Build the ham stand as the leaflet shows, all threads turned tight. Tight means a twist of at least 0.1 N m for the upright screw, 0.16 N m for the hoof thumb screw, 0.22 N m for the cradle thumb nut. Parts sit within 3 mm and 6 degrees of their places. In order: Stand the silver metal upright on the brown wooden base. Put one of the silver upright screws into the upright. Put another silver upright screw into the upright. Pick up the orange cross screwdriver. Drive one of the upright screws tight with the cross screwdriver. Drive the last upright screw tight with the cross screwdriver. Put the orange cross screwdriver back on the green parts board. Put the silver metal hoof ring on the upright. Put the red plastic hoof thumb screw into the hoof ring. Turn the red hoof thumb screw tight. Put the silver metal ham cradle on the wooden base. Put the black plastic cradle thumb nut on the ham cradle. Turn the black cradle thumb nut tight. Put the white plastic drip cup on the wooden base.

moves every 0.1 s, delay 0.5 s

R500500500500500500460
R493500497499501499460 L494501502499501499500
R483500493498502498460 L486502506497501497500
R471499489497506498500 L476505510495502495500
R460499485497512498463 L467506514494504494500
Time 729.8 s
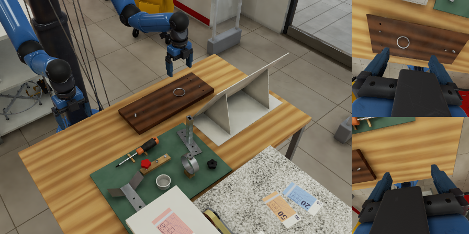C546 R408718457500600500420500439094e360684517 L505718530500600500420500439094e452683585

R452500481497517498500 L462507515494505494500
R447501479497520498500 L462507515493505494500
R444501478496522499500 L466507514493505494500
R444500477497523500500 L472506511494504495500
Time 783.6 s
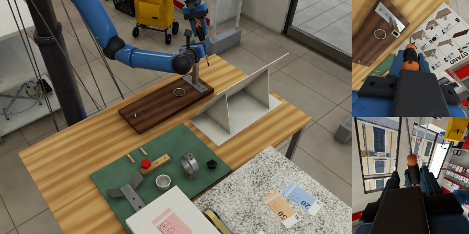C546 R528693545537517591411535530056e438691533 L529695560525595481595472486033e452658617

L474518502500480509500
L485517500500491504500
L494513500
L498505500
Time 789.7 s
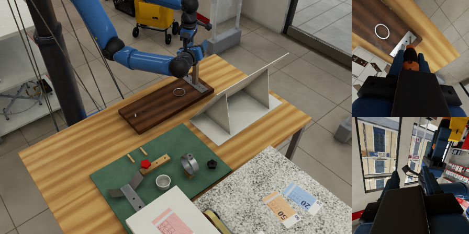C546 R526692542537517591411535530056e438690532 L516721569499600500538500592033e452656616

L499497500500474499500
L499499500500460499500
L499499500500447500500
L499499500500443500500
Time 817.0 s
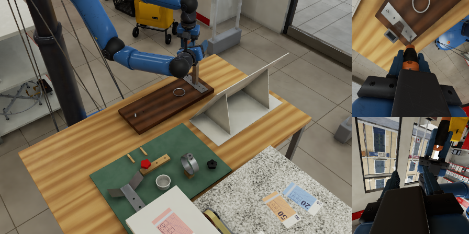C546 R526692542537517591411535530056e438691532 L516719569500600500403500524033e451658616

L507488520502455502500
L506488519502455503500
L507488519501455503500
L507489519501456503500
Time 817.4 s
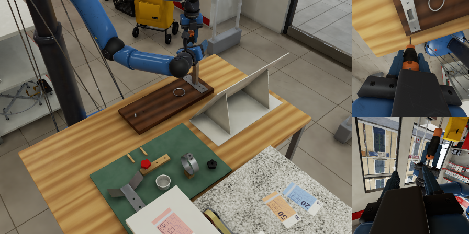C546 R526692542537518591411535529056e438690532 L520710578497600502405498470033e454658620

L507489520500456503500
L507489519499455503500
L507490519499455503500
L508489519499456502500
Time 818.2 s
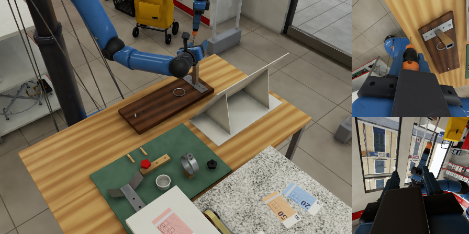C546 R526692542537518591411535529056e438690532 L527701595489599494513495401033e461656631

L509489519497456500500
L510489519497457500500
L510489519497457500500
L510490520498457499500
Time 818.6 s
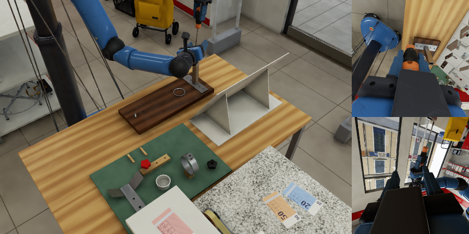C546 R526692542537518591411535529056e438690532 L531696604494599484573494432033e461659637

L510490520498457499500
L510490520498457499500
L509490521498458498500
L510488523499460497500
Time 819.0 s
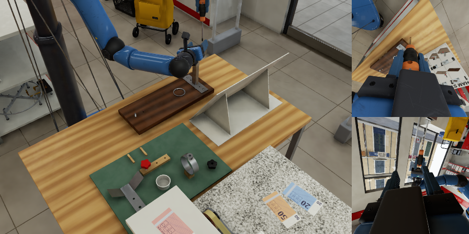C546 R526692542537518591411535529056e438690532 L535691612506598479599492493033e460664643

L510488524499463498500
L509489521500475499500
L507490517500488499500
L504494510500495499500
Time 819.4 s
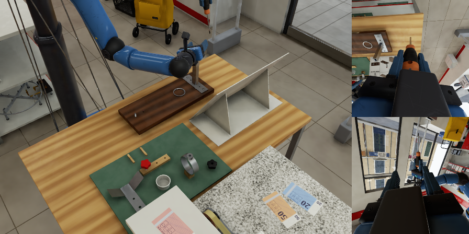C546 R526692542537518591411535529056e438690532 L540687621521597485582491556033e458666646

hold
hold
hold
hold
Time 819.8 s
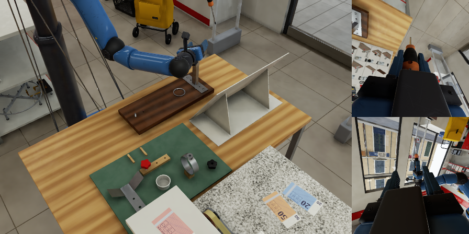C546 R526692542537518591411535530056e438690532 L544682631527596494554490583033e460665648

B500500499
B500500492
B500500480
B500500466
B500500453
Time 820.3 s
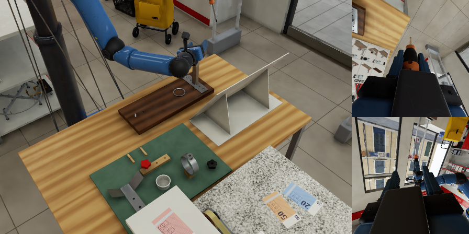C546 R526692542537518591411535530056e438690532 L545682631527596495553489584033e460665648

L499499498 B500500442
B500499435
B500499431
B500500429
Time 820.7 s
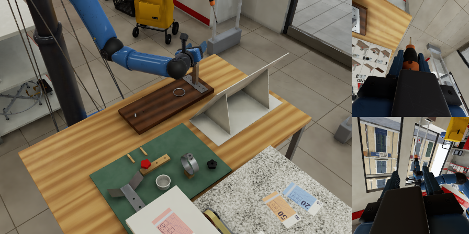C546 R523692536541518590412535533056e433690528 L546682625527596493557490582033e463665643

B500500432
B500500437
B500500445
B500500456
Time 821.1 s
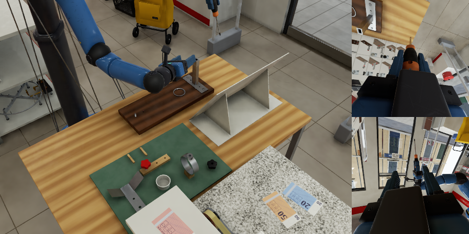C546 R508692509557518580420535549056e417690518 L546682592525596489571490570033e468665625

B500500469
B500500484
hold
hold
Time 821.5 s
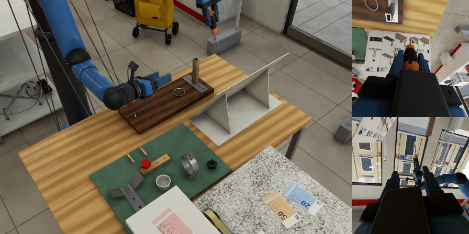C546 R485692484572517567432535564056e399690512 L540682558523596484584489554033e470665606

hold
hold
hold
hold
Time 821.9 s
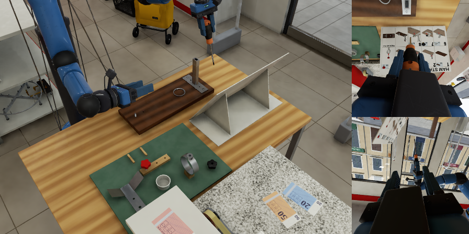C546 R475692476577517561437535570056e393691511 L535682544521596482588489547033e470665601

L499509500502500502500
L498520501503500504500
L498530502505500506500
L497536502507500508500
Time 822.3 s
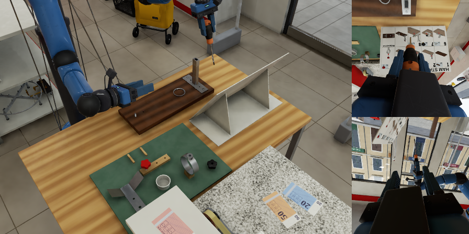C546 R475692476577518561437535569056e393691511 L536682545521596482588490547033e470665601

L497538501508500509500
L497537501508500509500
L497531501506500507500
L498526501503500505500
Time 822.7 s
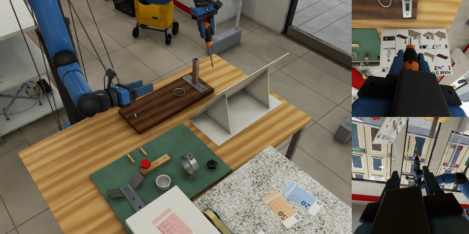C546 R475692476577518561437535569056e393691511 L535688545517597485588492547033e470665601

L499521501
L500516501500500500500
L499508501
hold
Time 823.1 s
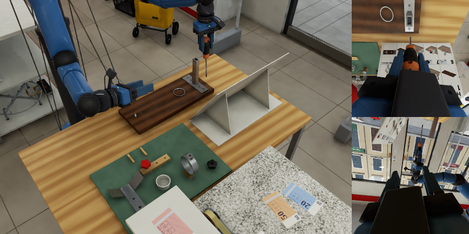C546 R475692476577518561437535569056e393691511 L534706546503600498589498546033e472660598

L500499500
hold
L500500500
L501503499
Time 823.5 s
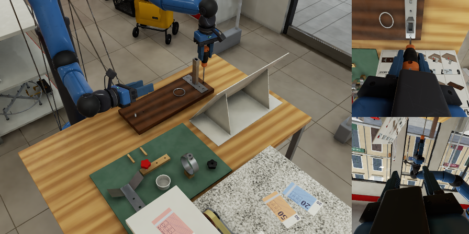C546 R475692476577518561437535569056e393691511 L533715546500600500589500546033e473660598

L502507498501500501500
L502508497
L502508497
L501506498
L500504500
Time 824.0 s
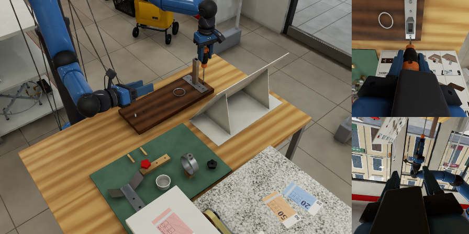C546 R475692476577518561437535569056e393690511 L534715546500600500589500546033e473659598

L500504501
L500504501500500501500
L500503500
L500502500
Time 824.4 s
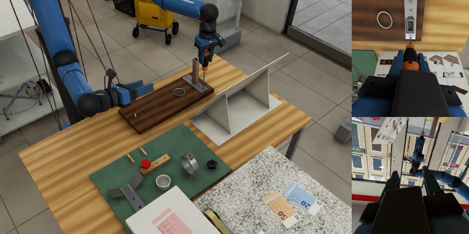C546 R475692476577518561437535569056e393690511 L535719545499600501589500546033e474655596

L499503500
hold
hold
hold
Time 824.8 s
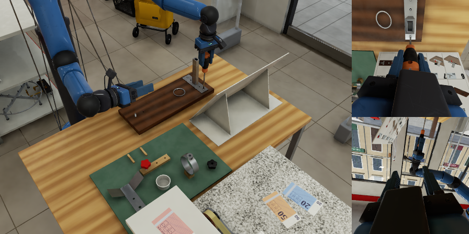C546 R475692476577518561437535569056e393690511 L535721545499600501589501546033e475654596

L500503500500525500500
L499503500500549500500
L499503500500555500500
L499502500500556500500
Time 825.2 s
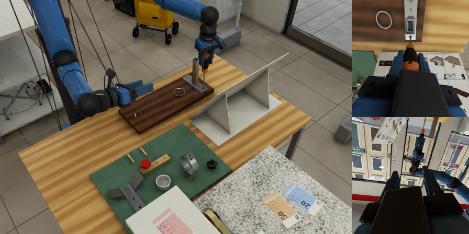C546 R475692476577517561437535569056e393690511 L534721545499600501589501546033e475654596

L499502500500557500500
L499502500500557500500
L499502500500557500500
L499502500500557500500
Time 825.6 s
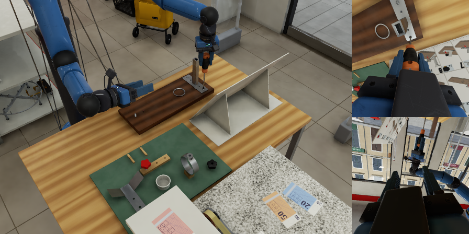C546 R475692476577518561437535569056e393691511 L534721545500600501599501490033e475654596

L499502501500557500500
L499502501500557500500
L499502501500556500500
L500502501500556500500
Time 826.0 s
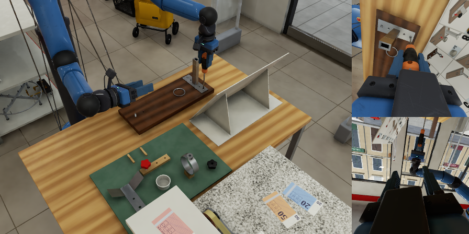C546 R475692476577518561437535569056e393690511 L534721545501600501556501417033e474656596

L500502501500557500500
L500502501500557500500
L500502501500557499500
L500502501500556499500
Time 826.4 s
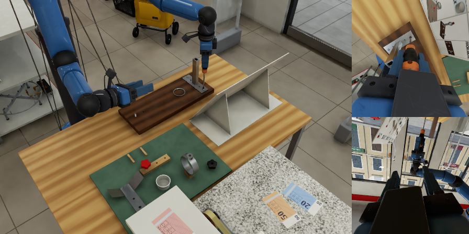C546 R475692476577518561437535569056e393690511 L534721545502600500473501404033e473658597

L501502501500556500500
L501502501500557500500
L501502500500557500500
L501502500500557499500
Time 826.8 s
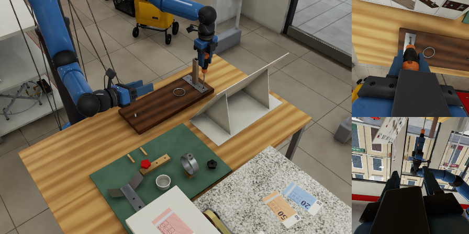C546 R475692476577518561437535569056e393690511 L534721545501600499409501459033e473659598

L500502500500556499500
L501502500500556500500
L501502500500556500500
L501502500500556500500
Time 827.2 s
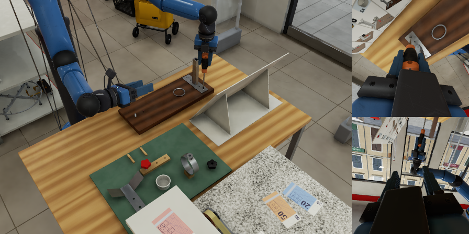C546 R475692476577518561437535569056e393690511 L534721545500600498410500543033e474658598

L500502499500556500500
L500502499500553500500
L500502500500533500500
hold
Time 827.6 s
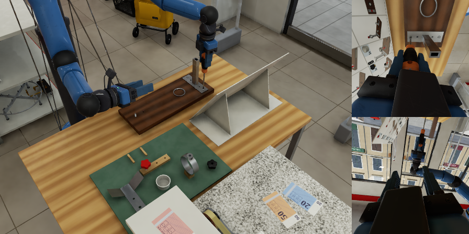C546 R475692476577517561437535569056e393690511 L534721545499600499474501597033e474656597

hold
hold
L500498500
L500495500500498500500
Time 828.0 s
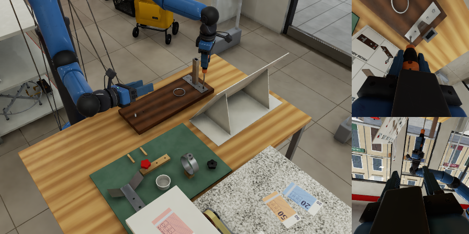C546 R475692476577517561437535569056e393690511 L534721545498600500544500590033e475654596

L500495500500487500500
L499497501500474500500
L499499501500459500500
L499499501500448500500
L499499501500444500500
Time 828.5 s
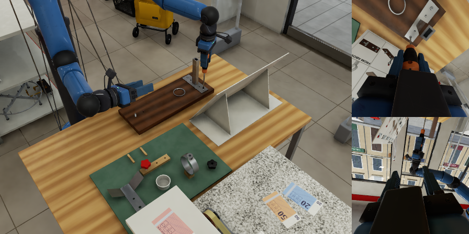C546 R475692476577518561437535569056e393691511 L535721545498600500544500590033e475655597

L499500501500443499500
L500499500500442499500
L499499500500442500500
L498499500500442501500
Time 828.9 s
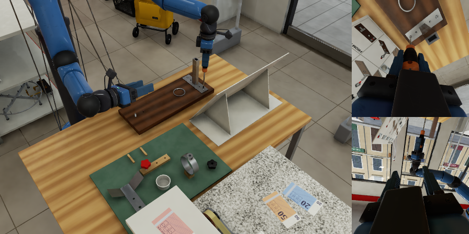C546 R475692476577518561437535569056e393690511 L534720545499600499496501600033e474656597

L498500500500442500500
L499500500500442500500
L500499500500442500500
L500499499500442500500
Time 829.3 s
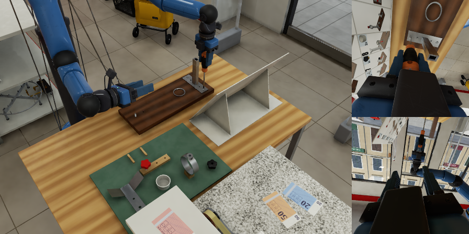C546 R475692476577518561437535569056e393690511 L534720545500600499420501560033e473659598

L499499499500442500500
L500499499500442500500
L500499499500443500500
L500500500500443499500
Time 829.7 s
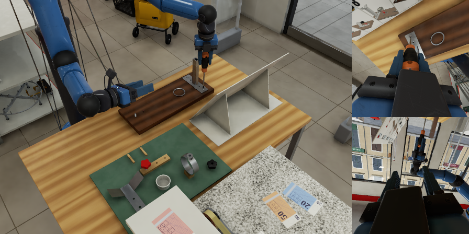C546 R475692476577518561437535569056e393690511 L534720545501600499403501475033e473659598

L500500500500442499500
L500499500499442500500
L500499500499442500500
L501499500500442500500
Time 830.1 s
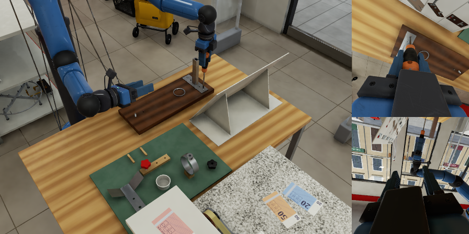C546 R475692476577518561437535569056e393690511 L534720545501600501459501409033e473658597

L501500500500446500500
L500503500500466500500
L500506500500493500500
L500504500500522499500
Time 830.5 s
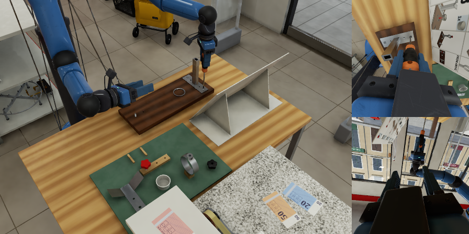C546 R475692476577518561437535569056e393690511 L534720545501600501545501411033e473657597

L499502500500545500500
L499502501500554500500
L499502501500556500500
L499502501500556500500
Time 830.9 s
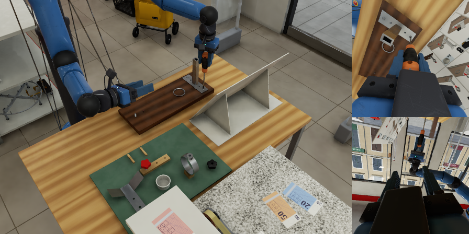C546 R475692476577518561437535569056e393690511 L534721544500600502589501454033e474655596

L499502501500556500500
L500502501500556500500
L500502501500556500500
L500502501500556500500
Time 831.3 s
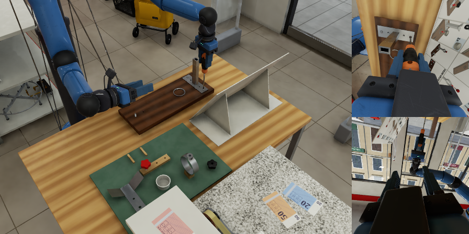C546 R475692476577517561437535569056e393690511 L534721545501600501542501409033e473657597

L500502501500556500500
L500502501500556500500
L500502501500556500500
L500502501500555500500
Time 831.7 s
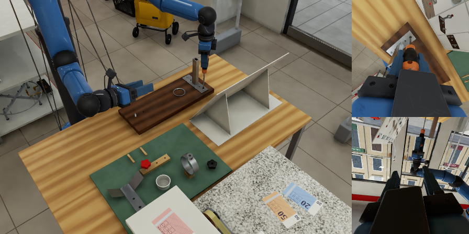C546 R475692476577517561437535569056e393690511 L534721545501600500458501409033e473658597

L501502501500555500500
L501502501500556500500
L501502500500556500500
L501502500500556500500
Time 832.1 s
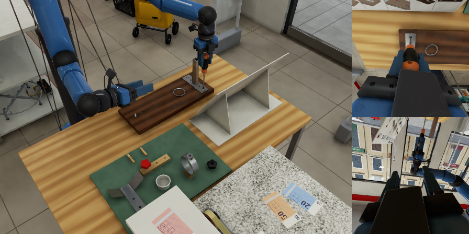C546 R475692476577518561437535569056e393690511 L534721545501600499404501472033e473659598

L500502500500556500500
L500502500500556500500
L500502500500556500500
L501502500500556500500
